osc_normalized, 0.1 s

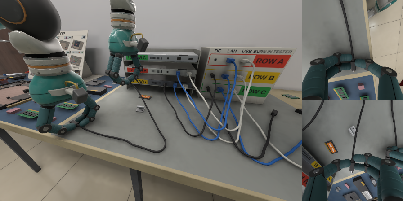R 514 78 80, 4 6 -100, -77 64 1, 5, tips 0 -13 129, 12 9 130, -12 10 131. L 397 195 -1, 4 6 -100, -84 55 0, 5, tips 0 13 129, 12 -9 130, -12 -9 131. Base. Head 0 29. Camera 193 0 190, 88 0 -48, 0 -100 0

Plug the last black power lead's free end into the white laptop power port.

[0.000, 0.000, 0.000, 0.000, 0.000, 0.000, 1.00, 0.000, 0.000, 0.000, 0.000, 0.000, 0.000, 0.000, 0.000, 0.000, -0.001, -0.003, 0.021, 0.000, 0.000, 0.000, 1.00, 0.000, 0.000, 0.000, 0.000, 0.000, 0.000, 0.000, 0.000, 0.000, 0.000, 0.000, 0.000, 0.000, 0.000]
